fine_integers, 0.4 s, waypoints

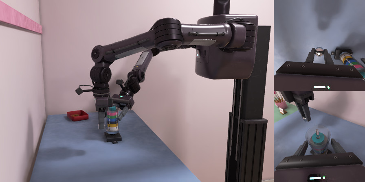R 552 -18 111, 52 63 -58, 77 -64 0, 80. L 599 133 120, 1 0 -100, 9 -100 0, 30. Base. Camera 577 1167 452, -12 -98 -18, -99 12 1
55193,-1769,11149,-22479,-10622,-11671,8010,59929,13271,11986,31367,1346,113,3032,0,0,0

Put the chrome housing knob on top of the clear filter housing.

53639,-3567,11357,-22490,-10623,-11664,8010,58380,8656,19570,30895,5605,2,8,1,-2,-1
